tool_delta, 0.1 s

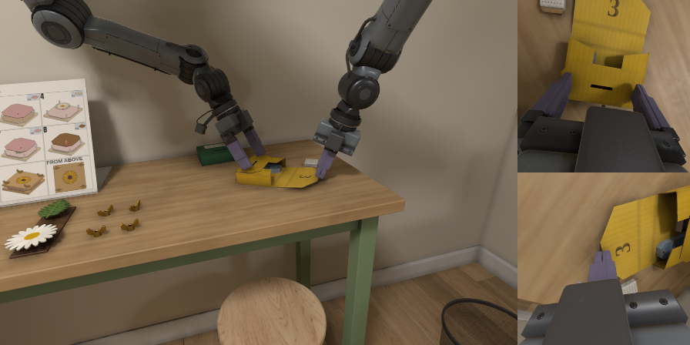R 138 285 672, -32 94 12, -88 -35 34, 0. L -30 260 733, 44 88 -17, -35 0 -94, 92. Base. Camera 310, -2 38 92, 100 6 0

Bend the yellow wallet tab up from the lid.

R500502503516500500499 L497501502500500499501 B500500500
